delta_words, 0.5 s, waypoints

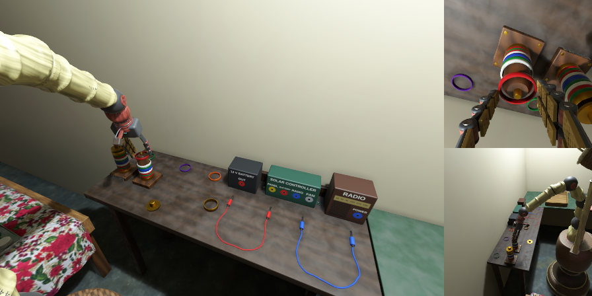R -358 468 727, 0 93 36, -100 0 0, 58. Camera 630, -1 53 85, 100 1 0

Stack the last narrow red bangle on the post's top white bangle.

R down 33 near 1 tipaway 0 open 18
